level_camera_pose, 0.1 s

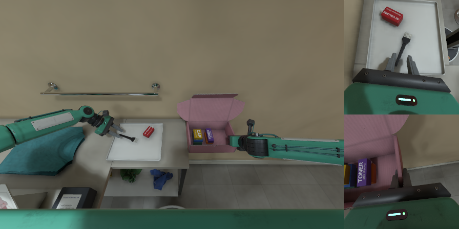R 332 601 381, 0 76 66, 100 0 0, 9. L -315 634 434, 63 77 -4, -13 6 -99, 31. Base. Head 0 47. Camera 685, 0 73 68, 100 0 0
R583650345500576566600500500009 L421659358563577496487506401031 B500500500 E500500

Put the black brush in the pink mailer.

R583650345499575566600501500000 L428656355558581509514502401039
